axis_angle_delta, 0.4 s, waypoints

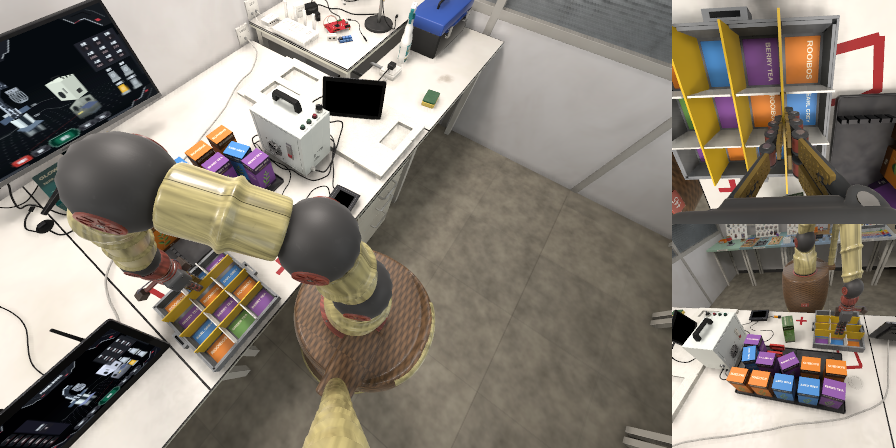R 503 197 81, -1 -2 -100, 99 -10 0, 2. Base. Camera 10 141 955, 23 -38 -89, -85 -53 0

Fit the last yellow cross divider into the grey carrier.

position: 0.0 -0.2 -1.8; rotation: 0.99 -0.13 -0.02 0.8; gripper: 0.0
base: 0.0 0.0 0.0
